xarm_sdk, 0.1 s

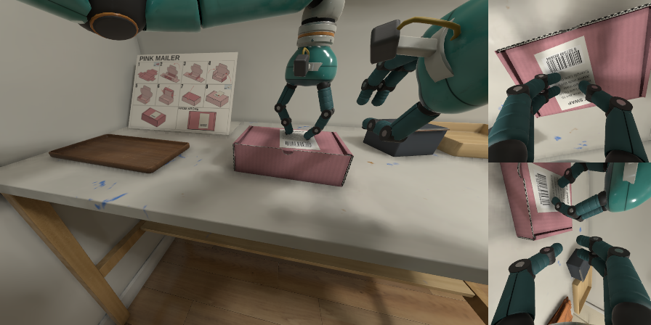R 483 -119 943, 84 11 -53, 54 -1 84, 21, tips 0 -19 145, 12 18 147, -12 19 146. L 557 -27 886, 0 1 -100, 36 93 1, 27, tips 0 23 146, 12 -21 147, -12 -22 146. Base. Head 12 28. Camera 191 19 988, 86 18 -47, 21 -98 0
right.set_servo_cartesian([482.8, -118.8, 943.0, 122.3, -4.0, 94.8])
right.set_gripper_position(139)
right.move_thumb(0.0, -19.4, 145.3)
right.move_index(11.5, 18.2, 146.5)
right.move_middle(-11.5, 18.6, 146.5)
left.set_servo_cartesian([556.5, -26.6, 886.2, 179.6, -0.3, 159.0])
left.set_gripper_position(183)
left.move_thumb(0.0, 22.6, 145.7)
left.move_index(11.5, -21.3, 146.5)
left.move_middle(-11.5, -21.9, 146.4)
base.move(0.0, 0.0, 0.0)
head.move(12.0, 27.9)

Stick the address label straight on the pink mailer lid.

right.set_servo_cartesian([492.3, -160.6, 952.5, 125.5, -2.0, 90.1])
right.set_gripper_position(136)
right.move_thumb(0.0, -18.9, 145.5)
right.move_index(11.5, 18.3, 146.5)
right.move_middle(-11.5, 18.7, 146.4)
left.set_servo_cartesian([554.3, -26.0, 878.2, 179.7, -0.5, 158.9])
left.set_gripper_position(186)
left.move_thumb(0.0, 22.9, 145.8)
left.move_index(11.5, -21.7, 146.6)
left.move_middle(-11.5, -22.5, 146.5)
base.move(0.2, 0.0, 0.0)
